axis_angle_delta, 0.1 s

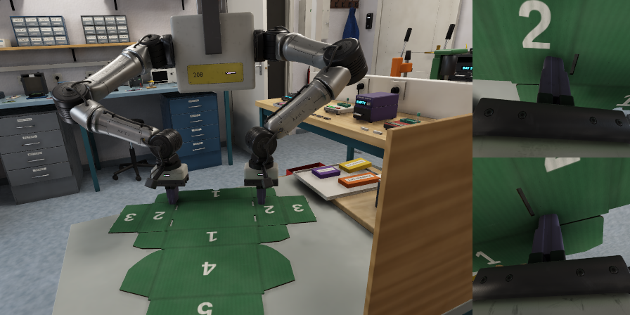R 445 -135 15, 1 0 -100, -11 -99 0, 0. L 473 130 15, 0 -1 -100, -11 -99 1, 0. Camera 1248 67 429, -94 -1 -34, 1 100 -5

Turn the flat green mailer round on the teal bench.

right position: -0.6 0.2 -0.6; rotation: 0.02 0.99 -0.13 0.3
left position: -0.1 0.5 -0.6; rotation: 0.99 -0.13 0.01 0.4; gripper: 0.0
